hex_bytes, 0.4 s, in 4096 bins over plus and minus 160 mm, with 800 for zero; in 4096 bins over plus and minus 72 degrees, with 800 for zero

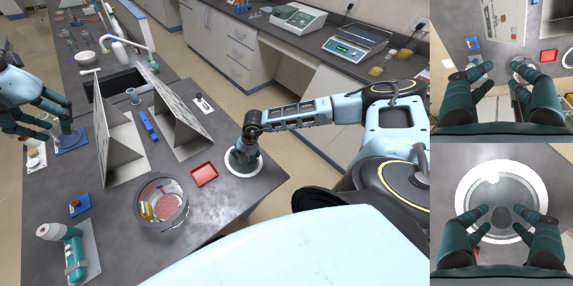R 127 610 354, 0 100 0, 88 0 -47, 40, tips 19 -28 131, 19 28 131, -19 28 131, -19 -28 131. L -355 272 237, 0 100 0, 92 0 39, 26, tips 19 21 131, 19 -21 131, -19 -21 131, -19 21 131. Base. Camera 1543, 0 82 58, 100 0 0

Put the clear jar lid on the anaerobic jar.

7FE7FE806800800800C5780087480080078880A80079980180086C801800800800800800800C5D800800800800800800800800800800800800800800800
